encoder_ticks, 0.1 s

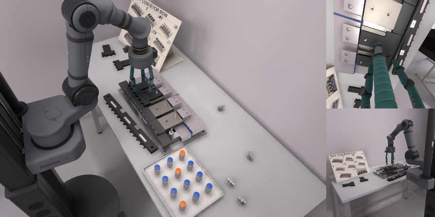R joints -26 11 7 122 -16 59 22, 467 138 951, 1 0 -100, -39 -92 -1, 68. Torso joints 709. Base. Camera 209 -660 1746, 27 60 -75, 92 -40 1
1752,2176,2132,3436,1870,2716,2295,68,709,0,0,2048

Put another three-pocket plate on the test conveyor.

1679,2153,2163,3362,1851,2769,2387,68,709,0,0,2048
